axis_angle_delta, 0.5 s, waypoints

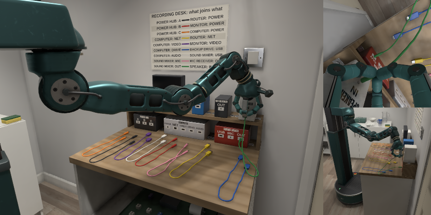R 721 -176 165, 15 4 -99, -73 68 -8, 3, tips 0 -10 138, 7 4 134, -11 6 138. Base. Camera -96 -536 430, 66 70 -26, 72 -69 -2

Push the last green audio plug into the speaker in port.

position: 0.3 0.1 0.3; rotation: 0.35 -0.94 -0.04 0.7; gripper: 0.0; thumb: 0.0 0.7 -0.5; index: -0.6 -0.4 -0.4; middle: 1.0 -0.6 -0.8
base: 0.0 0.0 0.0
